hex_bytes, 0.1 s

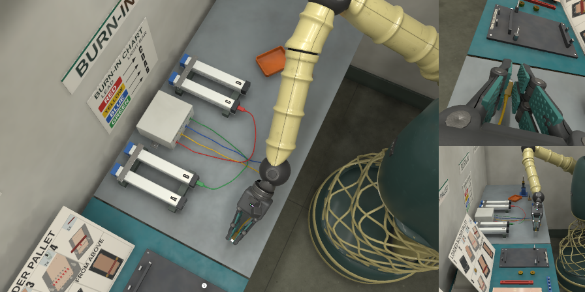R 29 1234 179, -47 57 -67, -82 0 57, 12. Camera 1307, -1 94 35, 100 2 0

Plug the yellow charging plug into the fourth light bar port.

7A787970D75B803877FFA
